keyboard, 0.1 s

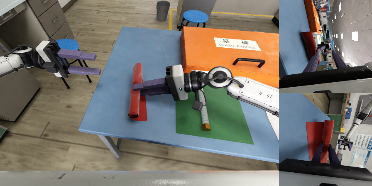R -3 392 288, -91 40 12, -39 -92 6, 25. L -155 312 339, 99 0 -14, 0 -100 0, 56. Base. Head 0 55. Camera 459, 0 82 57, 100 0 0

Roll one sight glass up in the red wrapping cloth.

R> r6 i1 j4 x8
